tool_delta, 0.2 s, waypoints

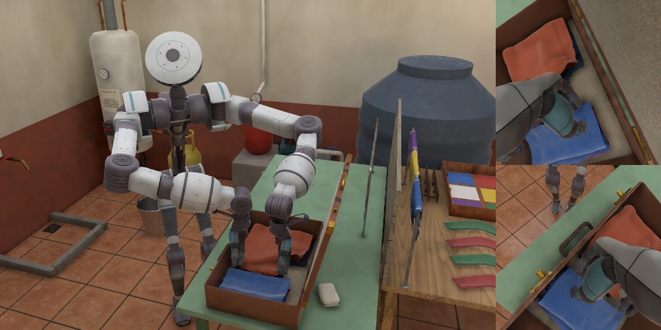R -72 1022 1250, -8 79 -60, 9 61 79, 35, tips 21 30 153, 30 86 154, 6 86 155. L 107 1021 1195, -10 79 -61, -13 -62 -78, 36, tips 21 -30 153, 29 -86 154, 6 -86 155. Base. Camera 1114, -1 44 90, 100 2 0

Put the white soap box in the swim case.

R497508491497499499500t500500500i500500501m500501500 L502492490502500499501t500500500i500500500m500500500 B500500500
